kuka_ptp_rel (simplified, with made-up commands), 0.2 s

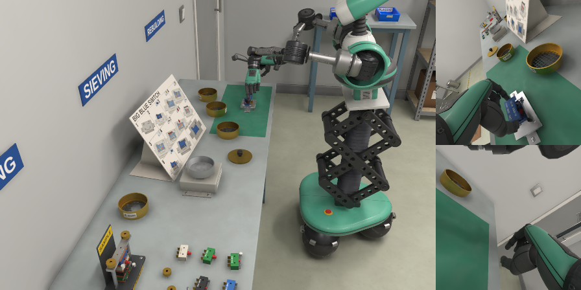R joints 107 48 -115 127 27 -98 101, 505 -203 86, 29 -34 -89, 88 -28 39, 7, tips 15 32 124, 16 63 125, 6 44 74, -10 40 66, -21 39 59. L joints 108 -1 -117 63 93 -103 147, 544 38 60, 0 0 -100, -3 -100 0, 32, tips 14 -13 124, 14 -75 125, 6 -45 62, -10 -43 56, -22 -42 51. Torso joints 239. Base. Camera 405 1900 953, 14 -83 -54, -99 -15 -2

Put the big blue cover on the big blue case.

R: PTP_REL {A1 -4.01, A2 -13.12, A3 -0.88, A4 -6.17, A5 -2.01, A6 -9.26, A7 5.11}
R: GRIP(7.0)
L: PTP_REL {A1 0.20, A2 0.01, A3 0.08, A4 0.03, A5 0.06, A6 -0.13, A7 -0.04}
L: GRIP(17.3)
SET_torso({t1 -1.4})
